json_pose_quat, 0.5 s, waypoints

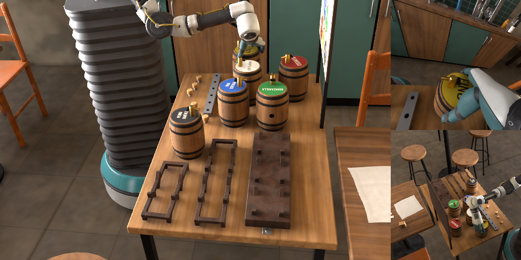R 483 -295 119, -24 19 -95, 62 78 0, 96, tips 17 -8 123, 21 110 120, 3 110 123, -13 107 121, -28 104 102. Base. Camera 236 -1785 918, 1 80 -60, 99 -8 -10
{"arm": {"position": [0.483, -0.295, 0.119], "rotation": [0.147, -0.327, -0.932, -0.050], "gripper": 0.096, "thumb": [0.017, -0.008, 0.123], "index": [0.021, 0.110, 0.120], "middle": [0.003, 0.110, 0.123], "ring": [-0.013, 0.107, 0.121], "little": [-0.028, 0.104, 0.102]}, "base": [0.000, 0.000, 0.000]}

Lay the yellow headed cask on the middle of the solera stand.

{"arm": {"position": [0.484, -0.294, 0.144], "rotation": [0.148, -0.327, -0.932, -0.049], "gripper": 0.088, "thumb": [0.017, 0.050, 0.116], "index": [0.020, 0.083, 0.125], "middle": [0.004, 0.088, 0.125], "ring": [-0.012, 0.096, 0.124]}}
